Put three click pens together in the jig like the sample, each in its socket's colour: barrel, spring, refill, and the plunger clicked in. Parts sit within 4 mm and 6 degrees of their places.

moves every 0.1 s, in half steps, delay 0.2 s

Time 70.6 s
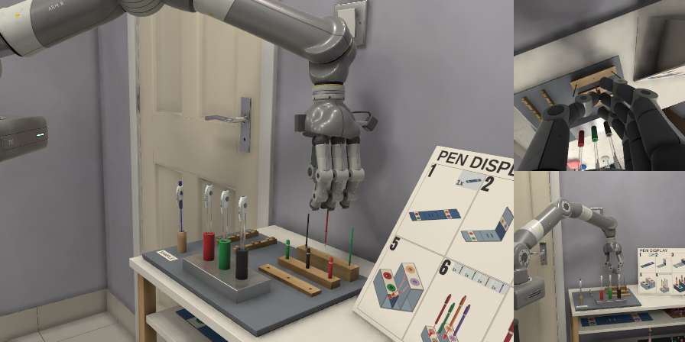C511 R533549454503599486529486405000t500487676i530508677m500510679r470508678e438449487

R447412493500500500500
R444414492
R437422491
R431434491
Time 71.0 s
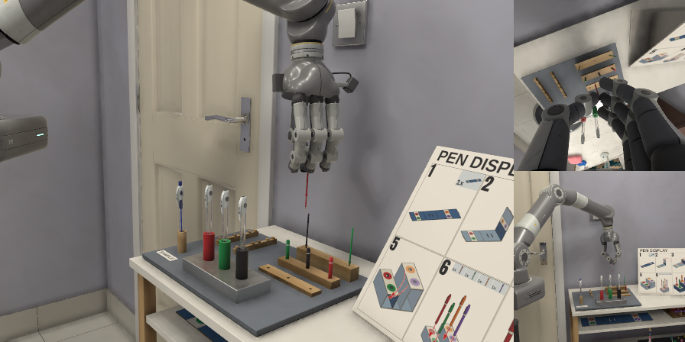C511 R521530453504599487529486405000t500487676i530508677m500510679r470508678e425432488

R424454492
R420474492
R417492491500500500500
R417500491
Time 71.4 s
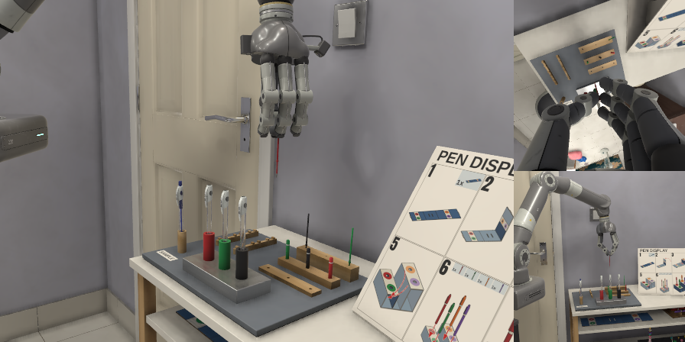C511 R506518451504599487529486405000t500487676i530508677m500510679r470508678e411419489

R417502491
R424504492
R443504495
R461502495
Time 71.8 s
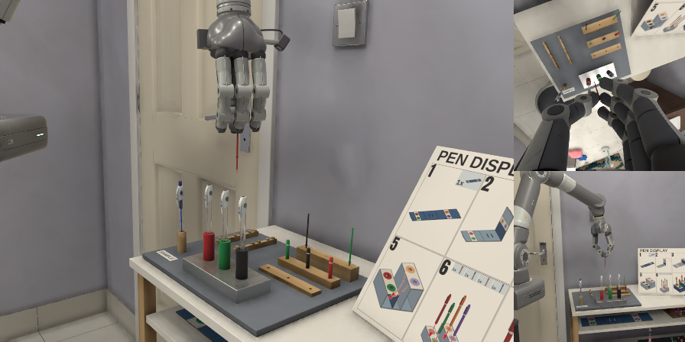C511 R488517449505599487529486405000t500487676i530508677m500510679r470508678e396410487

R479500498
R493500499
hold
hold
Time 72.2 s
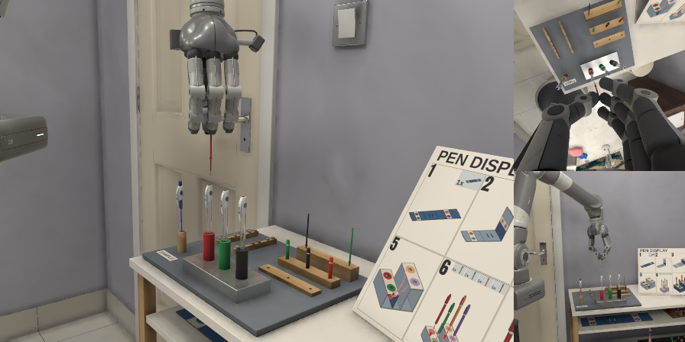C511 R480518449505599487529486405000t500487676i530508677m500510679r470508678e392408487

hold
hold
hold
R499510503499500498500
R498520505497500497500
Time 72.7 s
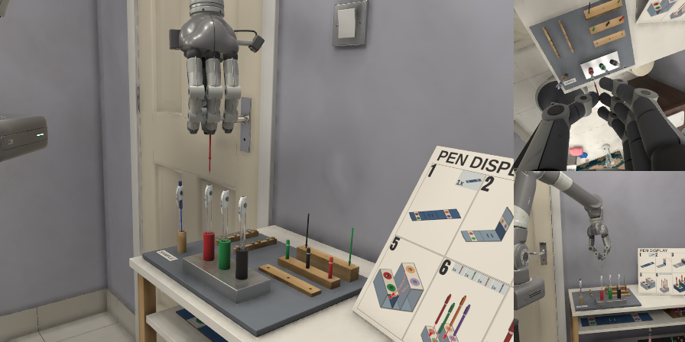C511 R480518448504599487529486405000t500487676i530508677m500510679r470508678e392408487

R498524505
R501524502
R500528500
R499530498
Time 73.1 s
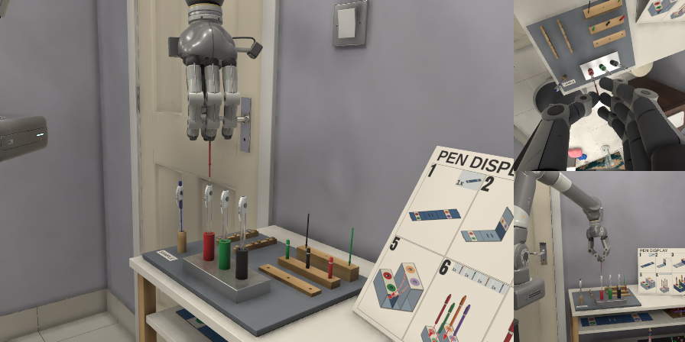C511 R480522449505599485528484405000t500487676i530508677m500510679r470508678e393409488

R500534500
R500540500
R500546500
R500548500
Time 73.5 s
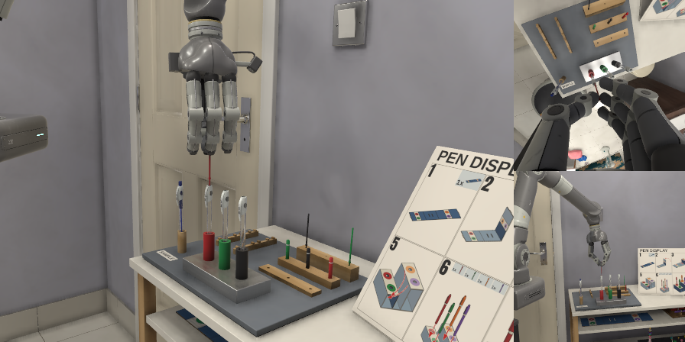C511 R480529449505599485528484405000t500487676i530508677m500510679r470508678e397410488

R498546501
R498538501
R498522501
hold
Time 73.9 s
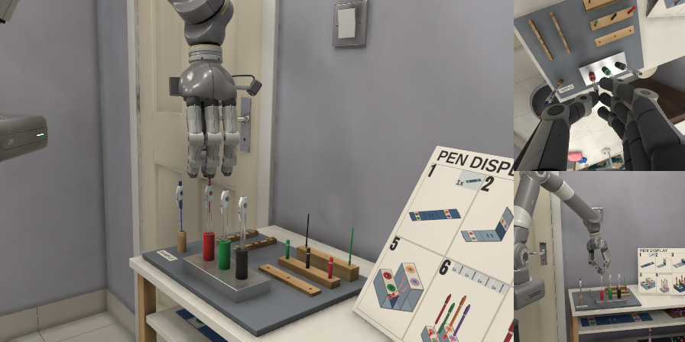C511 R480540449505599485528484405000t500487676i530508677m500510679r470508678e402413488

hold
hold
hold
R502498499t500501500m500497499
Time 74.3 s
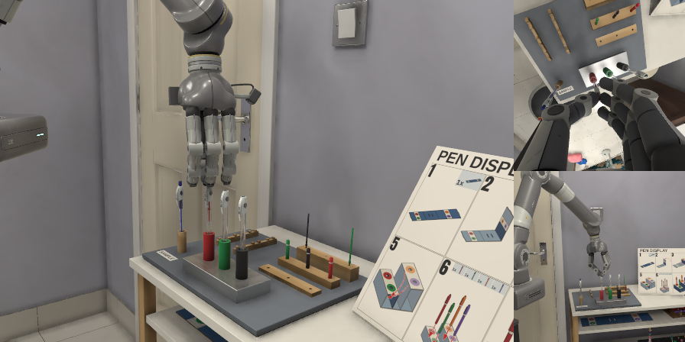C511 R480541449505599485528484405000t500487676i530508677m500510679r470508678e403413488

Rt500499500m500499500
R500498500t500499500i500502500m500502500r500502500
R500494500t500497500i500503500m500503500r500503500
R503482501t500496500i500505500m500504500r500505500
R513470501t500493499i500508500m500509499r500508500
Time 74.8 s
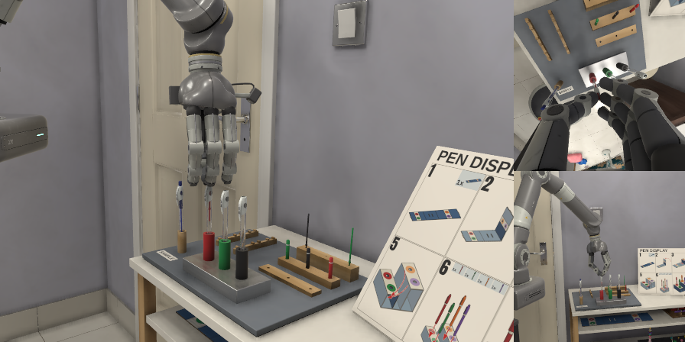C511 R480541449505599485528484405002t500486676i530509677m500511680r470509678e402413488

R544476500t500495499m500507499r500507500
R577488501501500502500i500505501m500504499
R600498504t500499500
R608500502
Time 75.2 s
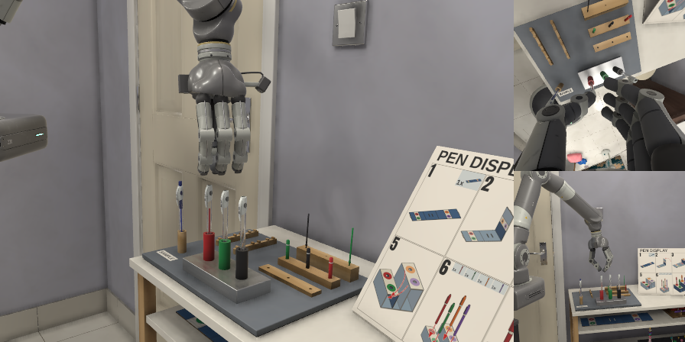C511 R489536449505599485528484405015t500480676i530517677m500518679r470517678e407416489

R608500502r500501500
R609504500
R606518497501500497500
R600532493
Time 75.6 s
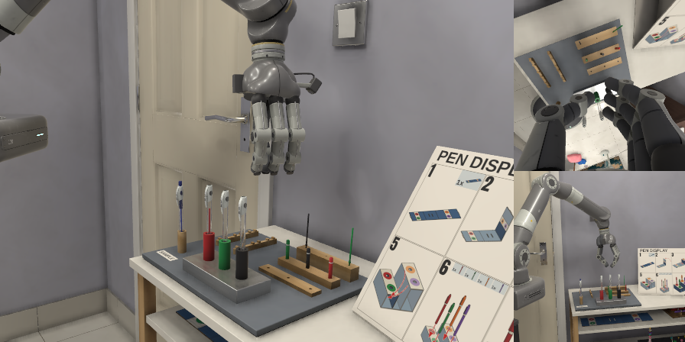C511 R513536450504599485528485405015t500480676i530518678m500518678r470518678e423430488

R590546486
R580556482
R570564480
R561564480501500497500
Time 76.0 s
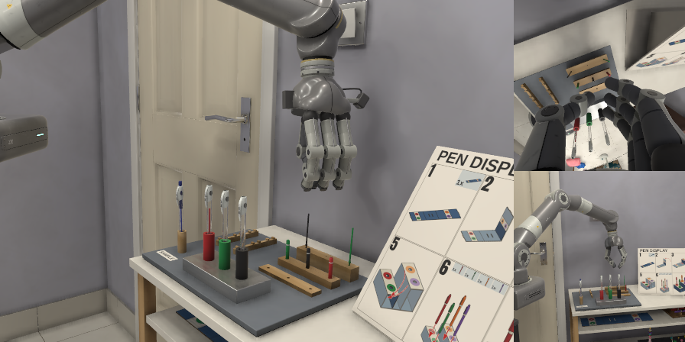C511 R533545448504599486528485405015t500480676i530518678m500518678r470518678e439450483

R547552483
R532534488
R516514493
R505504496
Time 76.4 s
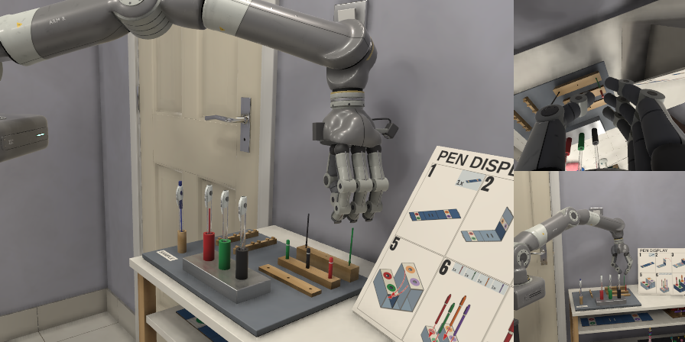C511 R543556444504599486528486405015t500480676i530518678m500518678r470518678e446469477

R501502497
R500500500500500500500
R500500500
hold
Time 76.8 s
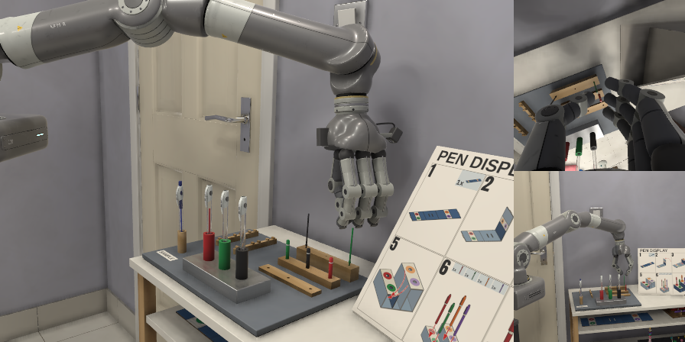C511 R544557444505599486528486405015t500480676i530518678m500518678r470518678e447471476

hold
hold
R503510501501500502500
R503520501502500504500
R502524499500500504500
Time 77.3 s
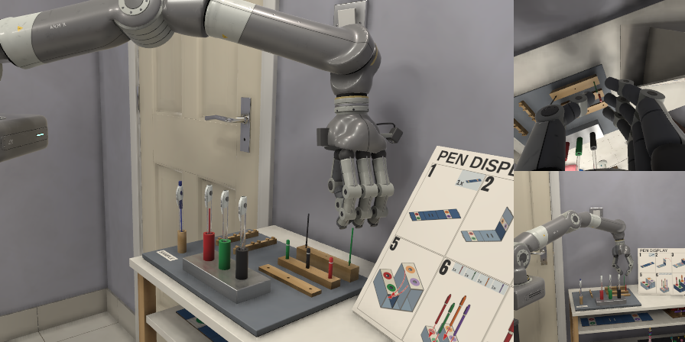C511 R544558444504599487528486405015t500480676i530518678m500518678r470518678e447472476

R501518502
R501516502
R501516502
R500510500
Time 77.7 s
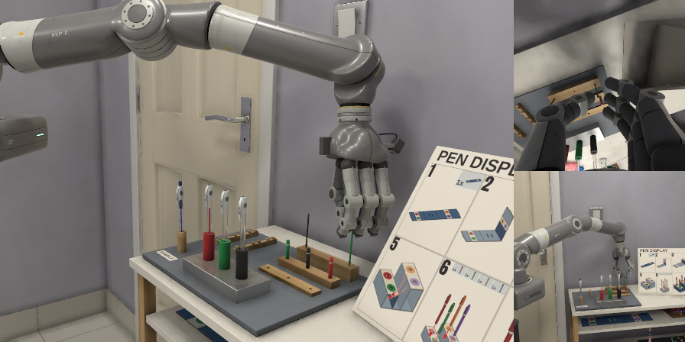C511 R545562444502599486529486405015t500480676i530518678m500518678r470518678e448478475

hold
hold
hold
Rt500504500i500496500m500495500r500496500
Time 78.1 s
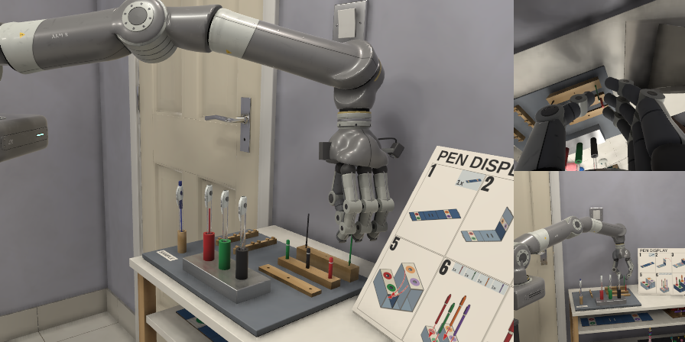C511 R545563444502599486529486405015t500480676i530518678m500518678r470518678e448478475

Rt500505500i500495500m500494500
Rt500505500i500495500m500494500r500495500
Rt500505500i500495500m500494499r500495500
Rt500505500i500495500m500494500r500495500
Rt500505500i500495500m500495500r500495500
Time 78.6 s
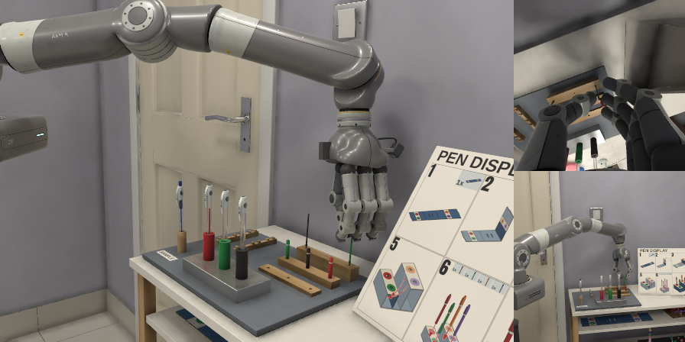C511 R545563444502599486529486405005t500484676i530513678m500513679r470514678e448478475

Rt500499500i500496500m500499500r500495500
Rt500502499i500499500m500498499r500500499
Ri500500499m500498498
Rt500505498i500499499m500496498r500500499
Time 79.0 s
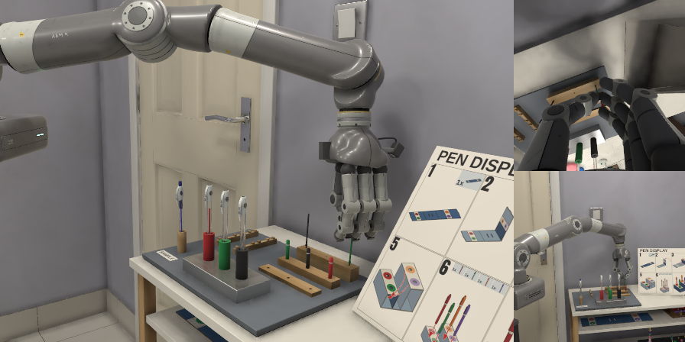C511 R545563444502599486529486405001t500486676i530508678m500510679r470508678e448478475

hold
R500496500t500504499m500496499
R500482500r500500501
R500466500
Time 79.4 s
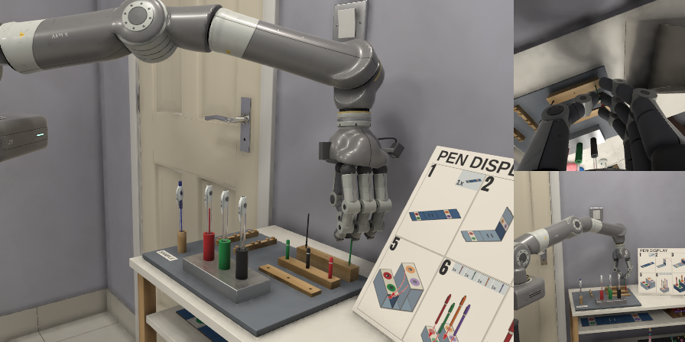C511 R545563444502599486529486405000t500488676i530507677m500510678r470508677e448478475

R497454499
R491448500
R478438499
R462428497
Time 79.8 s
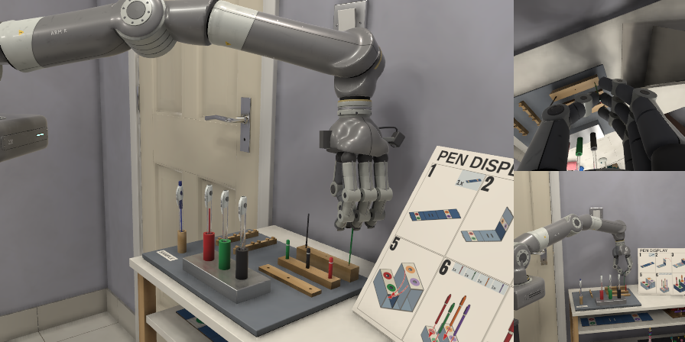C511 R544556444502599486529486405000t500488676i530507677m500510679r470509678e447472476

R451418493
R445414494500500500500
R445412494
R443414495
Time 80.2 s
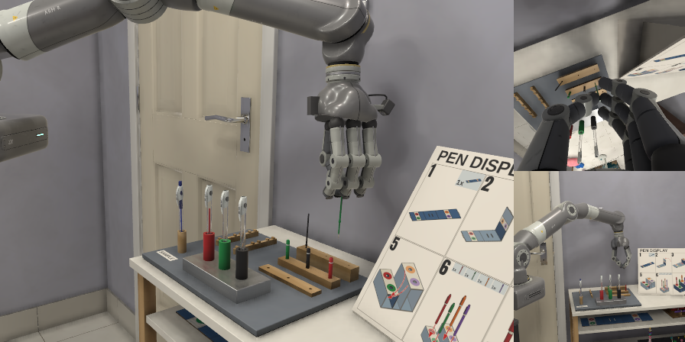C511 R536539443503599486529486405000t500488676i530507677m500510679r470509678e439451480

R436422493
R429434492500500500500
R422454491
R420474492
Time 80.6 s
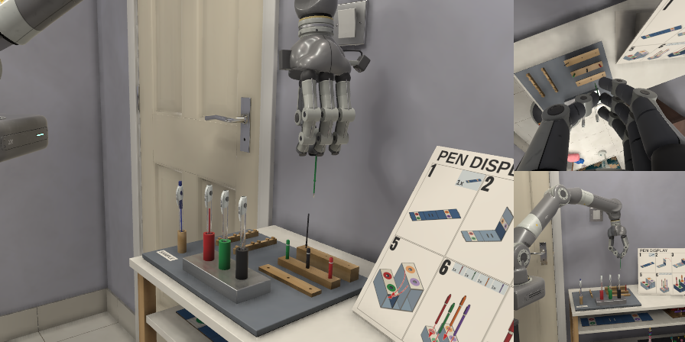C511 R522522442504599486529486405000t500488676i530507677m500510679r470509678e426432482

R418492493
R418500493
R418504493500500500500
R422504493
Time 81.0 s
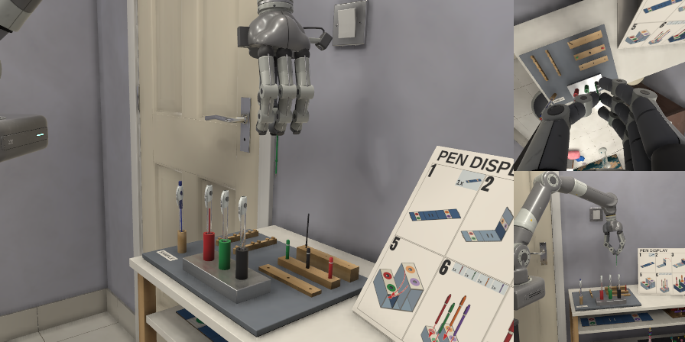C511 R504517440504599487529486405000t500488676i530507677m500510679r470509678e412419484

R440502494
R462502497
R482502499
R493500499
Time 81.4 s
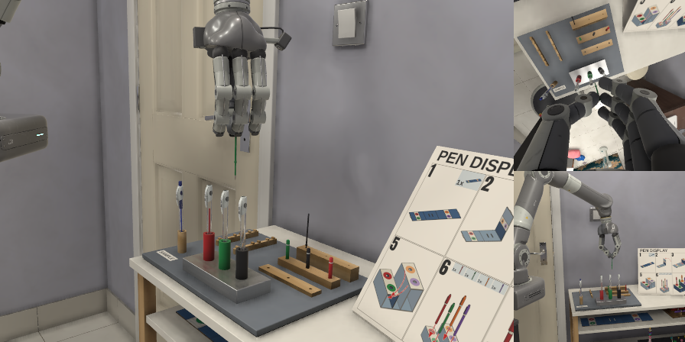C511 R490518439505599487529486405000t500488676i530507677m500510679r470509678e401412484

hold
R500500500
hold
hold
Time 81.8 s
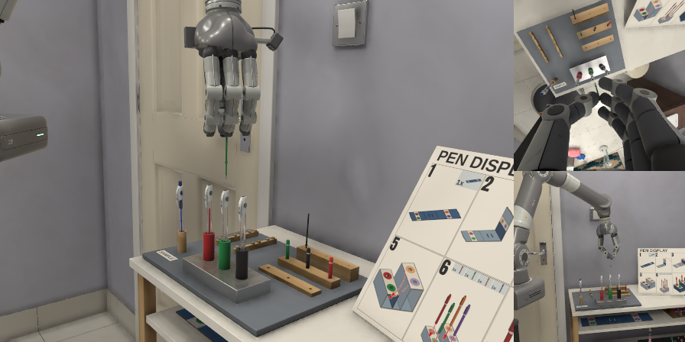C511 R488518439505599487529486405000t500488676i530507677m500510679r470509678e401412484

hold
R499510503499500498500
R499520507
R499524507
R499524503
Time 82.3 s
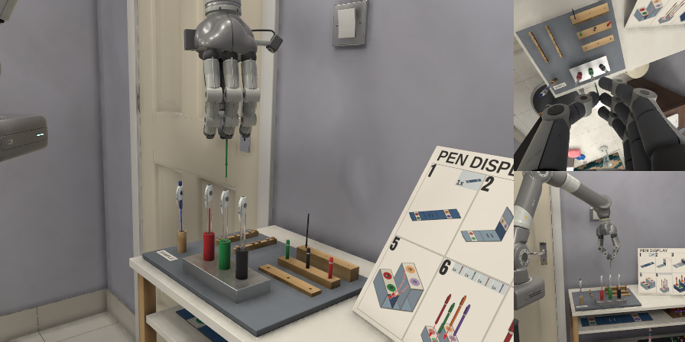C511 R488520439505599486529485405000t500488676i530507677m500510679r470509678e401412484

R499526498
R499530498
R500536500
R500540500
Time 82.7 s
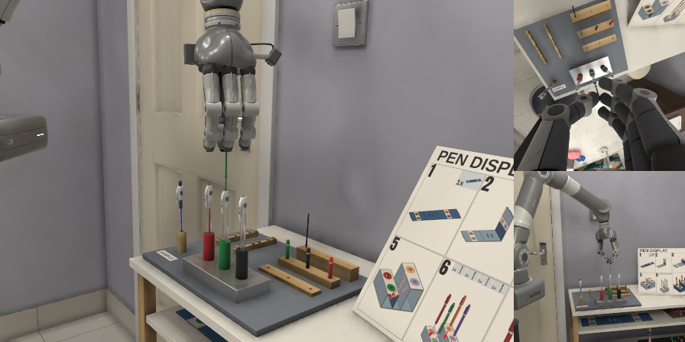C511 R488526440505599486529485405000t500488676i530507677m500510679r470509678e403414484

R500546500
R498550501
R498546501
R498538501
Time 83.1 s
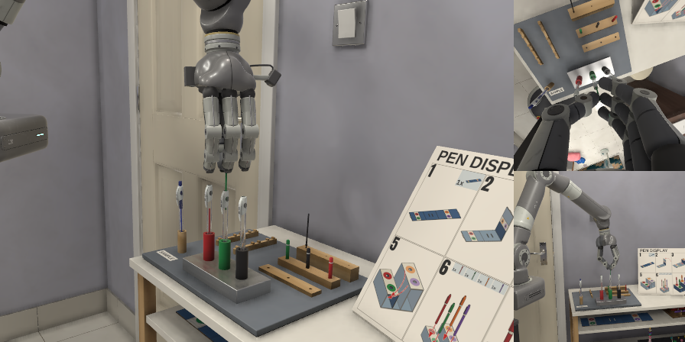C511 R488536440505599486529485405000t500488676i530507677m500510679r470509678e408416484

R500520500
R500506500
hold
hold
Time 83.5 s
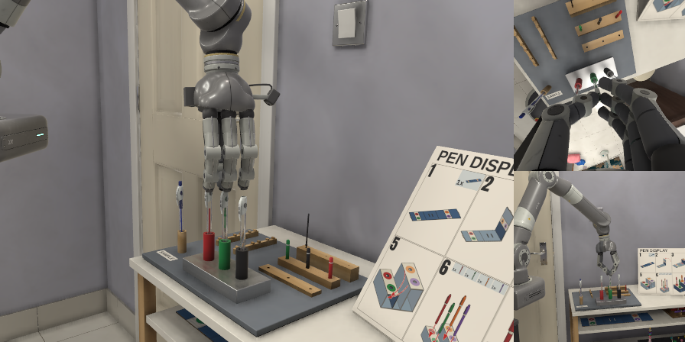C511 R488541440505599486529485405000t500488676i530507677m500510679r470509678e410418484

Rt500501500m500497499
R500498500t500501500m500499500
Rt500499500i500502500m500502500r500502500
R500494500t500497500i500503500m500503500r500503500
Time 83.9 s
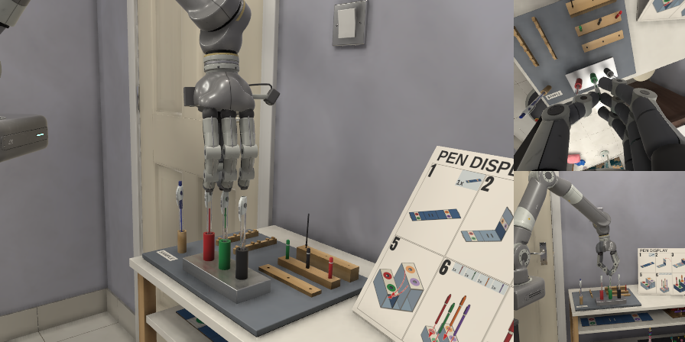C511 R488541440505599486529485405000t500487676i530507677m500511679r470509678e410418484

R503482501t500496500i500505500m500504500r500505500
R509472505t500493499i500509500m500507499r500508500
R531476521
R557488540t500496500i500506501
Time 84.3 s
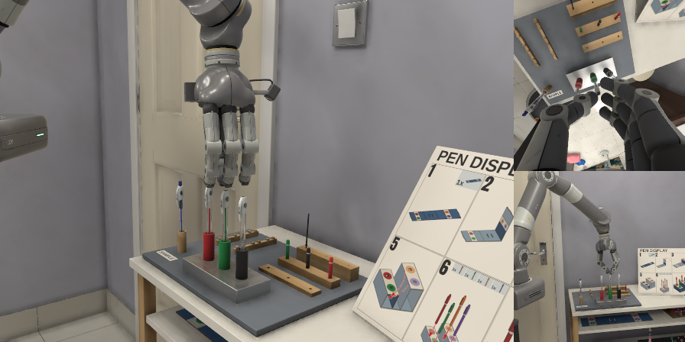C511 R488538440505599486528485405007t500484676i530512677m500515679r470514678e408417484

R576496554m500501500
R585500559
R587508558500500500500
R584520557
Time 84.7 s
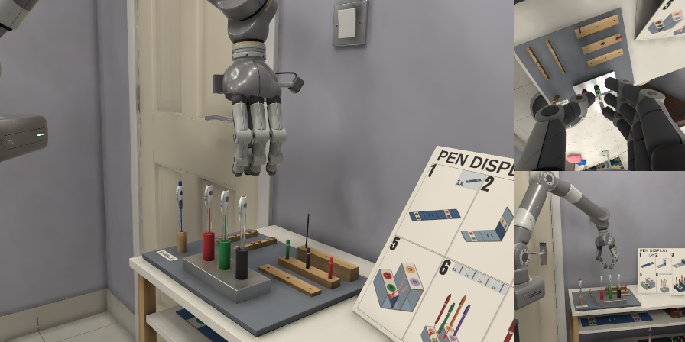C511 R504536451505599486528485405015t500480676i530517678m500518678r470518678e417423489

R574540548
R561556539
R550568528
R540572522
